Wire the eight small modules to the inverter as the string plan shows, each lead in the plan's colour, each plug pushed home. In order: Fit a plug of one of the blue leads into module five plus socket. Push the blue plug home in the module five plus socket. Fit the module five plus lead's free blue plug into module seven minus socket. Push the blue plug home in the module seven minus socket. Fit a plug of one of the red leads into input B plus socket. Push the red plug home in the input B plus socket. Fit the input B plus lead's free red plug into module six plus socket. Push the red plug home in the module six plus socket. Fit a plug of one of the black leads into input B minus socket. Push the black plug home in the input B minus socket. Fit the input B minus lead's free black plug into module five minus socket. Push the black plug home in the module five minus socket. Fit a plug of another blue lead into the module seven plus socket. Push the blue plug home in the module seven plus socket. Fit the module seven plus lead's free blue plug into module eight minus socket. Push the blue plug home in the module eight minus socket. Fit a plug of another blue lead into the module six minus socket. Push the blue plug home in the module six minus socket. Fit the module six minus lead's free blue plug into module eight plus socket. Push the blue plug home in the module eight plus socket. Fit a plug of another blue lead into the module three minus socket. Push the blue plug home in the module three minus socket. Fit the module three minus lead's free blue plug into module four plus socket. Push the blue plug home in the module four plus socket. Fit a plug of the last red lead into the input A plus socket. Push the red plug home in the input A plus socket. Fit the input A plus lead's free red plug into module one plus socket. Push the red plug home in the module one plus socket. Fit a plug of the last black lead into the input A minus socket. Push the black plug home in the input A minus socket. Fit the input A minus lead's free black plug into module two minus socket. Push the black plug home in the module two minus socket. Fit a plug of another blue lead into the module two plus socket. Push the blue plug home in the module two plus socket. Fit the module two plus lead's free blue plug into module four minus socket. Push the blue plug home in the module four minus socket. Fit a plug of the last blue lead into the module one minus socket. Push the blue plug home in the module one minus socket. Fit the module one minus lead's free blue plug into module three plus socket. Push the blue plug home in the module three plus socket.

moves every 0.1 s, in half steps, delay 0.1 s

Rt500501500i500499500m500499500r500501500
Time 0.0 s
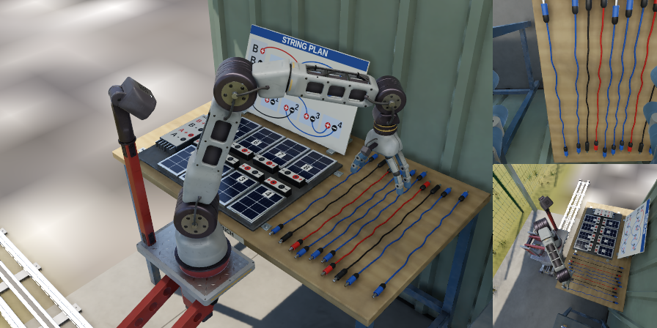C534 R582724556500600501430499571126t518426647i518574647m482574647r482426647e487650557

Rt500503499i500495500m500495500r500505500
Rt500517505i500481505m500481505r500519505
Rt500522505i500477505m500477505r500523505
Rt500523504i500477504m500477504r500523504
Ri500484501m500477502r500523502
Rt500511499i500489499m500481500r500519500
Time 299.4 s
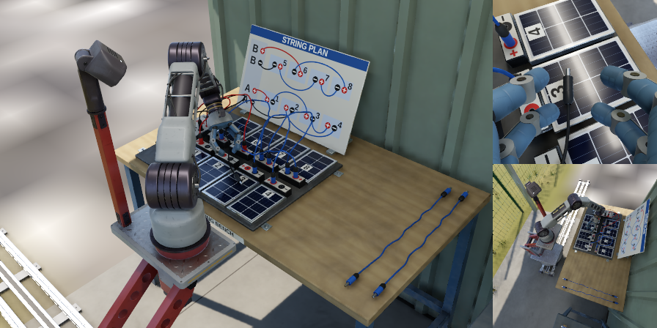C534 R469778672527569433408498461043t518471647i518530647m482523646r482477646e447673643

R506544517492502493500
R503526510
R502512505498500499500
hold
hold
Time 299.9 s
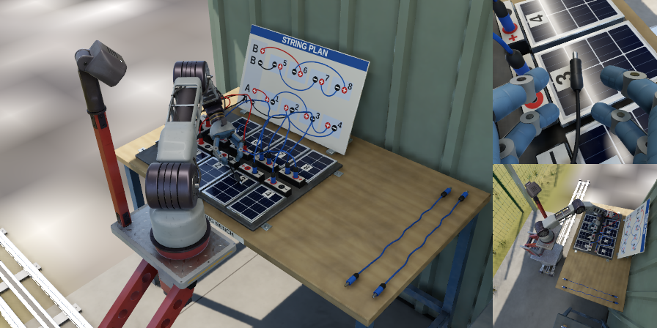C534 R471788676529562427407500463043t518471647i518530647m482523646r482477646e448689649

hold
R505510483500498500500
R510522465
R513528451500498500500
R515528452500496500500
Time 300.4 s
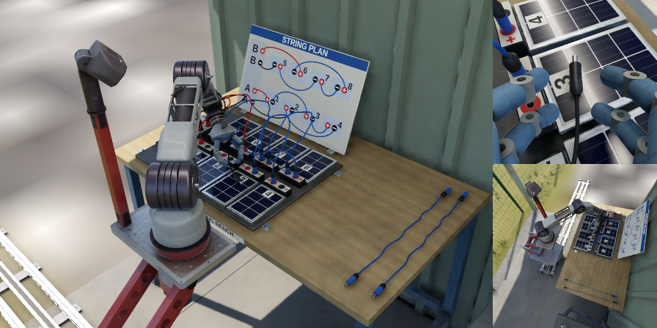C534 R472791673530562427407500462043t518471647i518530647m482523646r482477646e448688648

R511526461
R509524473
R499518487498500499500
R490510498496500498500
R488504502
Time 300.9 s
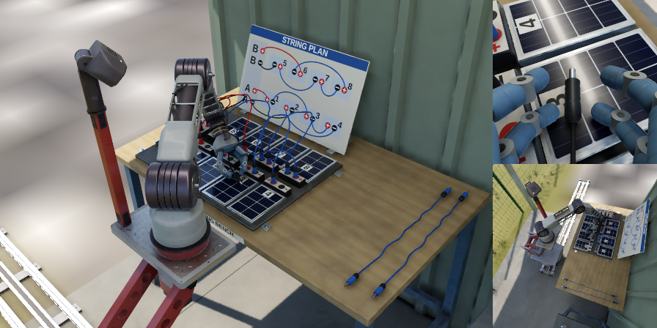C534 R474797664531562428408500461043t518471647i518530647m482523646r482477646e449686648

hold
hold
hold
R500502500
R501504498
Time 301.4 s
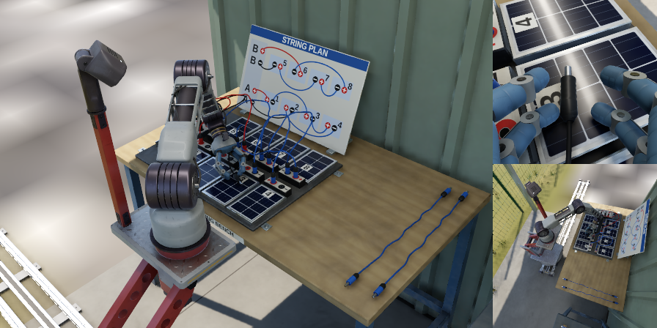C534 R473797664531560427408500460043t518471647i518530647m482523646r482477646e448688648

hold
hold
hold
Rm500486498r500513499
Rm500480493r500520493
Rm500480492r500520492
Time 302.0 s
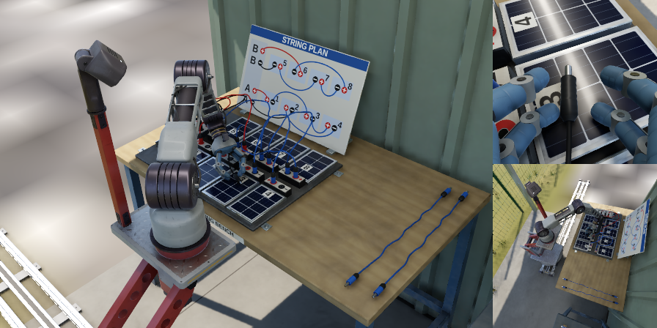C534 R473798664531560427408500460043t518471647i518530647m482521646r482479646e448688648

Rm500481491r500519491
Rm500481491r500519491
Rm500481491
hold
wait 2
R502478501503502503500
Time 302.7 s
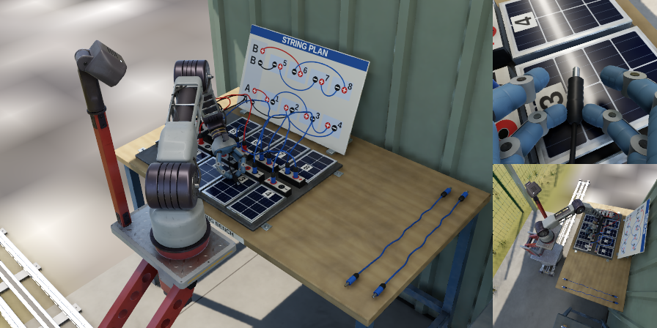C534 R473798664531560427408500460043t518471647i518530647m482513644r482485645e448688648

R502458501510508508500
R504450502522516515500
R504460502532524522500
R504466502540530525500
R501472503544534524500
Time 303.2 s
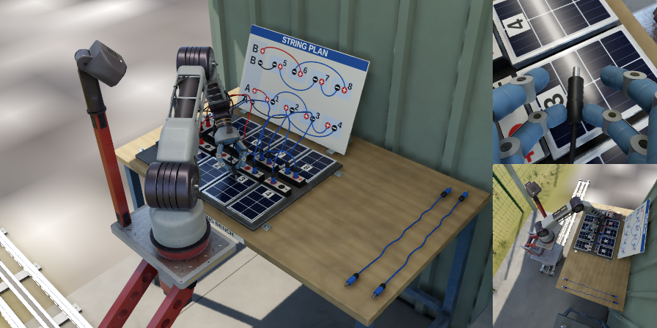C534 R473789665515575436404495472043t518471647i518530647m482513644r482485645e453674643

R500474504546536521500
R498474504544538518500
R498474506546538514500
R495474507545540512500
R494474510545540507500
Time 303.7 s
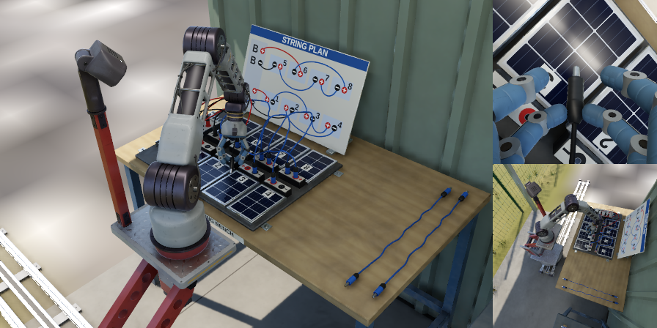C534 R472783667485595471401485500043t518471647i518530647m482513644r482485645e463653628

R491476511544540503500
R489474517545540497500
R487474521544542492500
R485474526543542485500
R485478531540538482500
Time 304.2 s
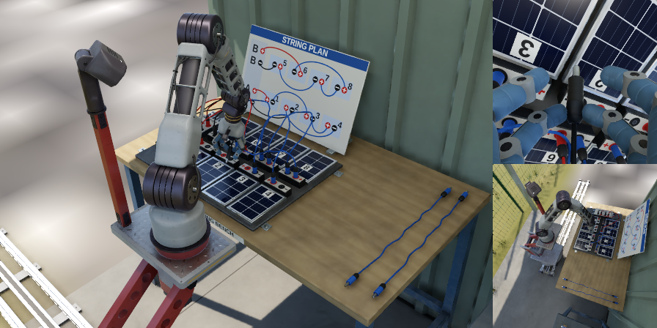C534 R469776673485598515406481529043t518471647i518530647m482513644r482485645e463638613

R489486528529528482500
R495494517517518485500
R494496515511510489500
R494500515510510491500
R496502516510510491500
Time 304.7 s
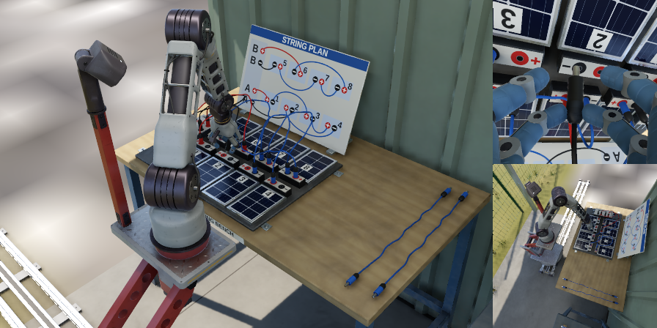C534 R468773679503593535411486544043t518471647i518530647m482513644r482485645e455633609

R493500517510510491500
R492500519511510489500
R489510528513518479500
R488526536515526469500
R491542533511526468500
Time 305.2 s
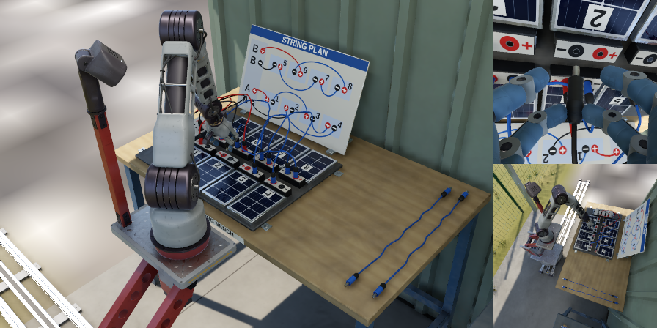C534 R467775685520588543416492554043t518471647i518530647m482513644r482485645e450635612

R496550526507520473500
R500546517503512482500
R501538509
R503522503
hold
